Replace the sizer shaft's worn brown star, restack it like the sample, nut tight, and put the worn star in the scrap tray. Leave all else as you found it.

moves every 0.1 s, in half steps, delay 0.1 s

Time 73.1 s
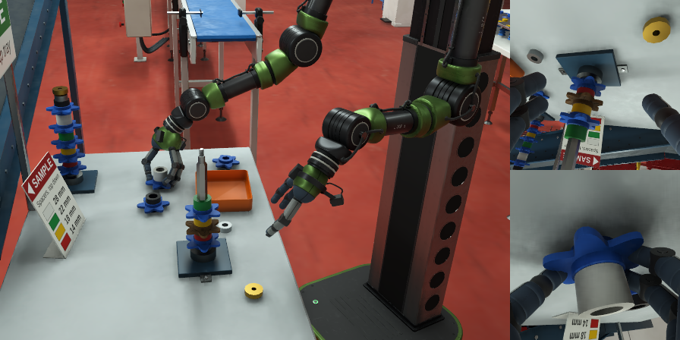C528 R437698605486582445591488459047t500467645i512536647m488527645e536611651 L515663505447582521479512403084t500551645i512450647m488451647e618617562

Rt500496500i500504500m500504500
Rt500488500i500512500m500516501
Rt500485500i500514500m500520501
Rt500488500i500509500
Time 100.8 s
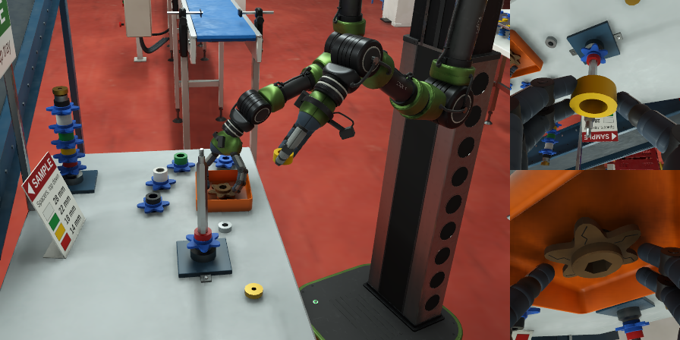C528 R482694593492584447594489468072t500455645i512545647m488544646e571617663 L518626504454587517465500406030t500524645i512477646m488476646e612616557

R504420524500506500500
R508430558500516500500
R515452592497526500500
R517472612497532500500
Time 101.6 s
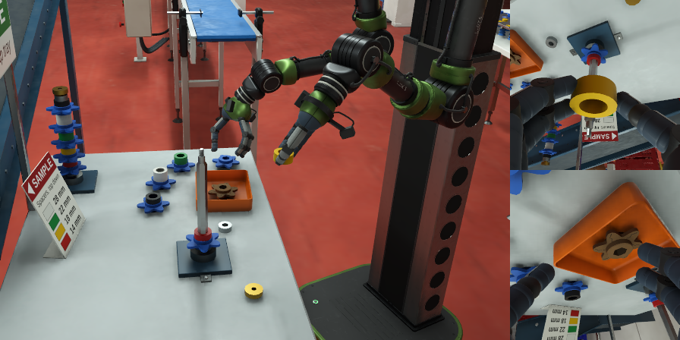C528 R485679621478583449582488445072t500455645i512545647m488544646e590613669 L518626504454587517465500406030t500524645i512477646m488476646e612616557

R510498564
R504500527501508502500
hold
hold
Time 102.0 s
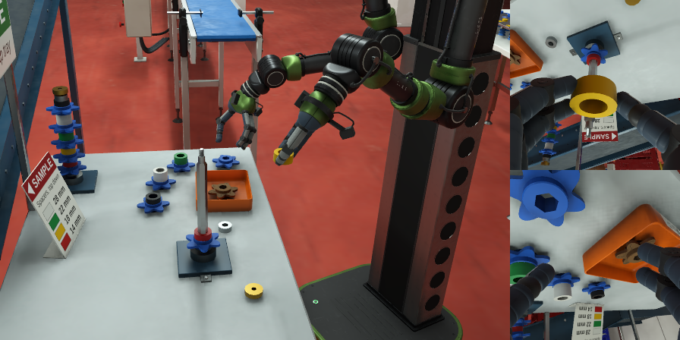C528 R487678632472583451576488436072t500455645i512545647m488544646e598611667 L518626504454587517465500406030t500524645i512477646m488476646e612616557

hold
hold
R504500502500508500500t500495500i500504499m500505500
R505502504500516500500
R505504507500526500500i500504500
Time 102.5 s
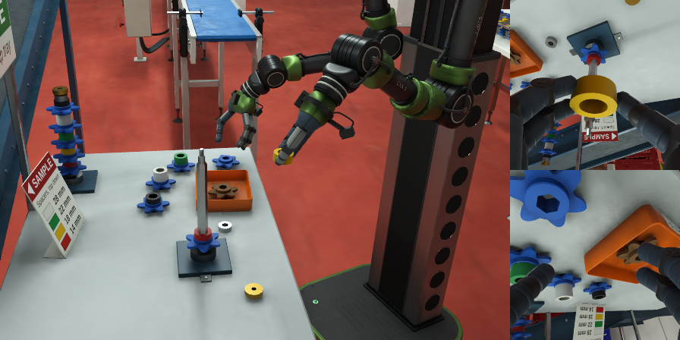C528 R487678632471583452575488435074t500454645i512545647m488545646e598611667 L518626504454587517465500406030t500524645i512477646m488476646e612616557

R504506509500534500500t500498500
R505508511500540500500
R506510513500542500500
R506510513498544501500
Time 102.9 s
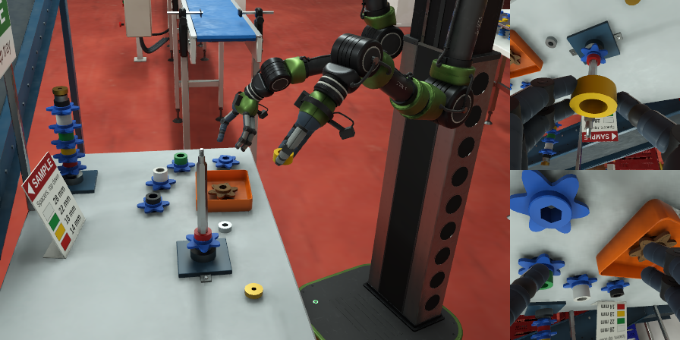C528 R487680633463583458562488422081t500450645i512549647m488548646e598611671 L518626504454587517465500406030t500524645i512477646m488476646e612616557

R505508511500544503500
R505508511501544502500
R504508509500544500500
R505508511500544500500
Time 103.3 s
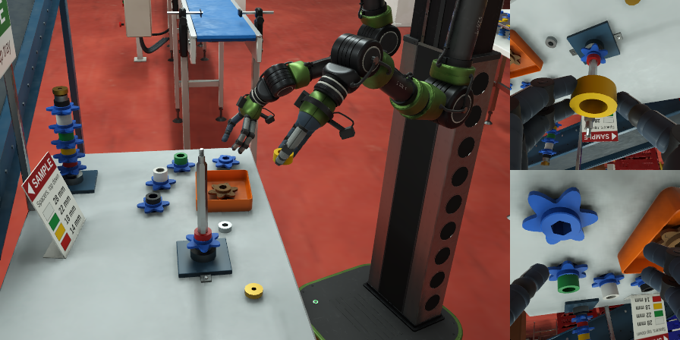C528 R488681635452583469539488409082t500450645i512549647m488548646e595611674 L518626504454587517465500406030t500524645i512477646m488476646e612616557

R507508510500544500500
R507508510500544500500
R506510508500542500500
R505510511500542500500
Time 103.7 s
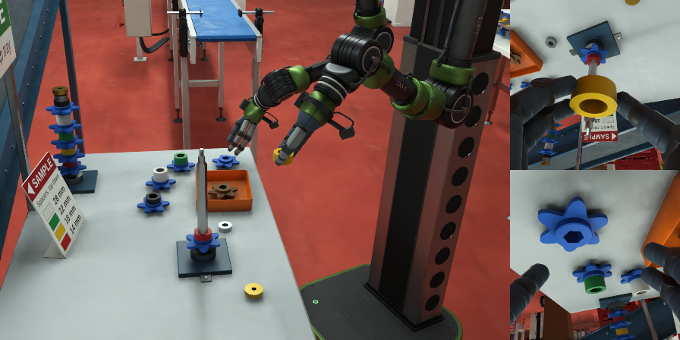C528 R488683637446582483513488401082t500450645i512549647m488548646e590612675 L518626504454587517465500406030t500524645i512477646m488476646e612616557

R505510511500542500500
R504508509500542500500
R504508509500540500500
R503506508500534500500
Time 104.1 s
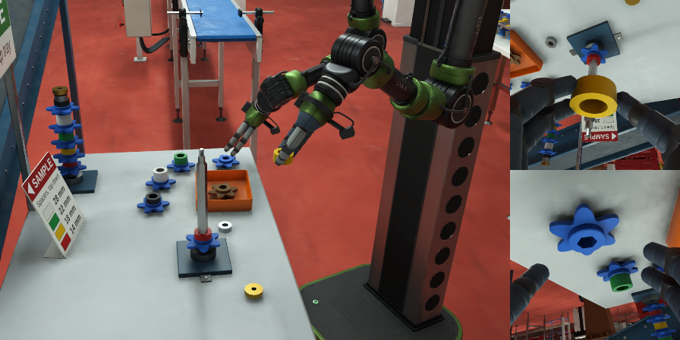C528 R489685640443582498487488402082t500450645i512549647m488548646e585614673 L518626504454587517465500406030t500524645i512477646m488476646e612616557

R505504507500526500500
R502502503
hold
R501500502500502500500
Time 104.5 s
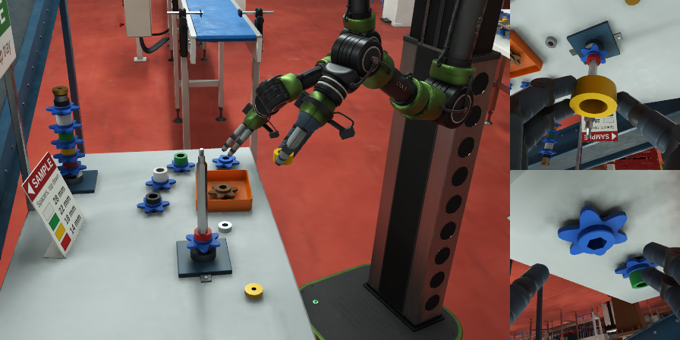C528 R489686641443582508470488405082t500450645i512549647m488548646e581615671 L518626504454587517465500406030t500524645i512477646m488476646e612616557

hold
hold
R490512502
R476526504
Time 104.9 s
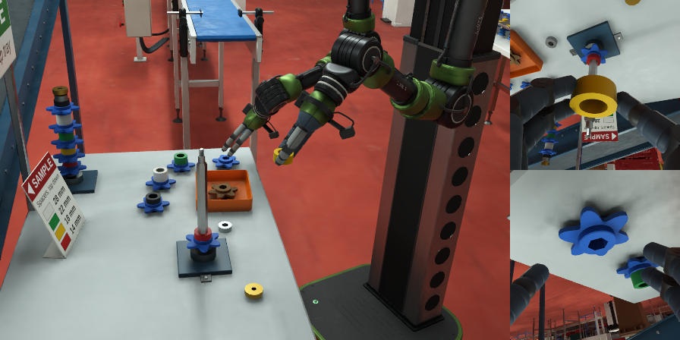C528 R489687641444582508469488406082t500450645i512549647m488548646e581615671 L518626504454587517465500406030t500524645i512477646m488476646e612616557

R467540506500498500500
R470546506
R478544503
R491540501
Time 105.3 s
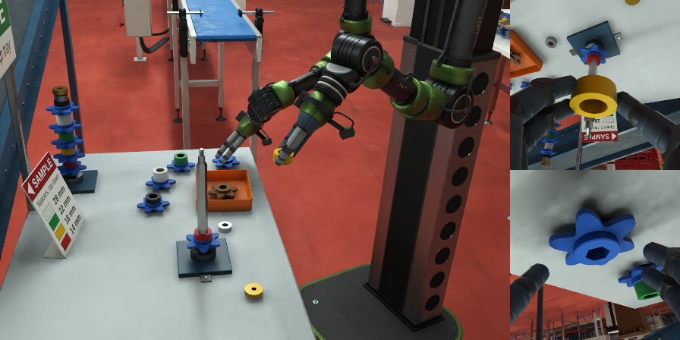C528 R484693642444582508470488405082t500450645i512549647m488548646e577616667 L518626504454587517465500406030t500524645i512477646m488476646e612616557

R498526501
hold
hold
hold
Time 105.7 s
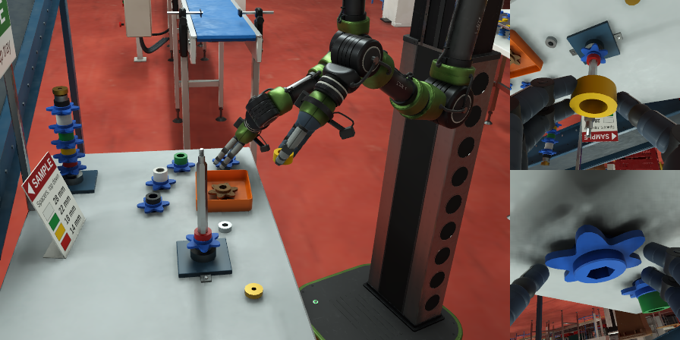C528 R483698642443582508470488405082t500450645i512549647m488548646e575616665 L518626504454587517465500406030t500524645i512477646m488476646e612616557

Rt500505500i500496500m500495500
Rt500512500i500488500m500488500
Rt500512500i500488500m500488500
Rt500512500i500488500m500488500
Rt500512500i500488500m500488500
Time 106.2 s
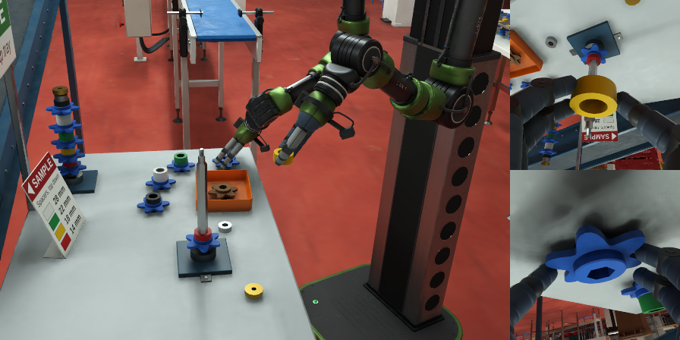C528 R483698642444582508470488405063t500460645i512540647m488539646e575616665 L518626504454587517465500406030t500524645i512477646m488476646e612616557

Rt500512500i500488500m500488500
Rt500502500i500498500m500499500
Rt500507498i500492498m500498499
Rt500513496i500486497m500494498
